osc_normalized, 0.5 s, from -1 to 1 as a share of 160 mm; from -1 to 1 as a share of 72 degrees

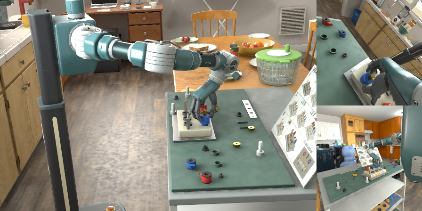R 437 -385 888, 0 0 -100, -100 -6 0, 37, tips 15 21 124, 24 73 125, 6 72 126, -10 40 66, -21 39 60. Base. Camera -216 -1800 1548, 29 88 -36, 94 -33 -5

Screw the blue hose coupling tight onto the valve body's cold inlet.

[-0.002, 0.001, -0.003, 0.003, 0.002, -0.026, 0.66, 0.001, 0.023, -0.005, -0.006, -0.022, -0.005, 0.000, -0.023, -0.009, 0.000, 0.000, 0.000, 0.000, 0.000, 0.000, 0.000, 0.000, 0.000]
